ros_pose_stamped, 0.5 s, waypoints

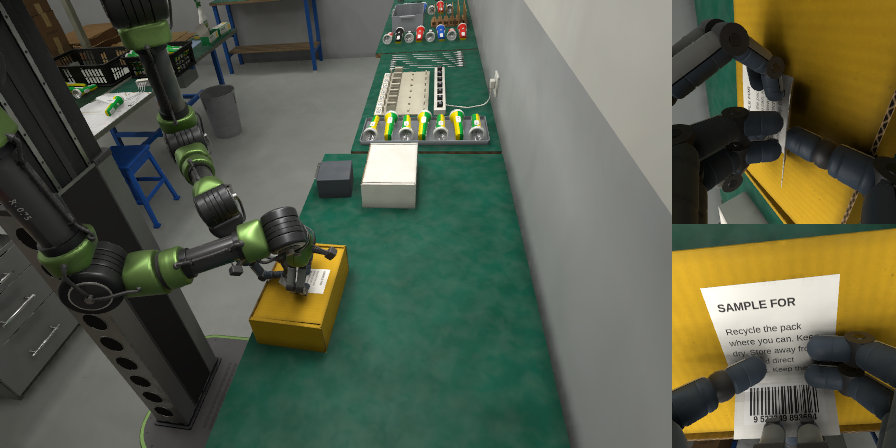R 403 1 85, -6 1 -100, -4 -100 0, 25, tips 0 -20 125, 12 23 126, -12 21 128. L 365 1 107, 76 -3 -65, -65 3 -76, 1, tips 0 9 130, 12 -9 130, -12 -8 131. Base. Camera 669 -631 796, -20 75 -63, 98 17 -11
right_pose: {position: {x: 0.4035, y: 0.0007, z: 0.0848}, orientation: {x: -0.999, y: 0.021, z: 0.029, w: 0.003}}
right_gripper: {position: 0.0253}
right_thumb: {thumb_x: 0.0000, thumb_y: -0.0204, thumb_z: 0.1246}
right_index: {index_x: 0.0115, index_y: 0.0231, index_z: 0.1262}
right_middle: {middle_x: -0.0115, middle_y: 0.0209, middle_z: 0.1280}
left_pose: {position: {x: 0.3655, y: 0.0014, z: 0.1068}, orientation: {x: -0.627, y: 0.657, z: -0.299, w: 0.292}}
left_gripper: {position: 0.0007}
left_thumb: {thumb_x: 0.0000, thumb_y: 0.0089, thumb_z: 0.1298}
left_index: {index_x: 0.0115, index_y: -0.0092, index_z: 0.1300}
left_middle: {middle_x: -0.0115, middle_y: -0.0085, middle_z: 0.1312}
base: {forward: 0.0000, left: 0.0000, turn_left: 0.000}

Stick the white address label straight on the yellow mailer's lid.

right_pose: {position: {x: 0.4022, y: -0.0002, z: 0.0752}, orientation: {x: -0.999, y: 0.021, z: 0.034, w: 0.001}}
right_gripper: {position: 0.0334}
right_thumb: {thumb_x: 0.0000, thumb_y: -0.0253, thumb_z: 0.1289}
right_index: {index_x: 0.0115, index_y: 0.0246, index_z: 0.1304}
right_middle: {middle_x: -0.0115, middle_y: 0.0251, middle_z: 0.1302}
left_pose: {position: {x: 0.3599, y: 0.0023, z: 0.1154}, orientation: {x: -0.617, y: 0.650, z: -0.320, w: 0.308}}
left_gripper: {position: 0.0329}
left_thumb: {thumb_x: 0.0000, thumb_y: 0.0284, thumb_z: 0.1284}
left_index: {index_x: 0.0115, index_y: -0.0214, index_z: 0.1301}
left_middle: {middle_x: -0.0115, middle_y: -0.0212, middle_z: 0.1303}
base: {forward: -0.0001, left: 0.0000, turn_left: 0.000}
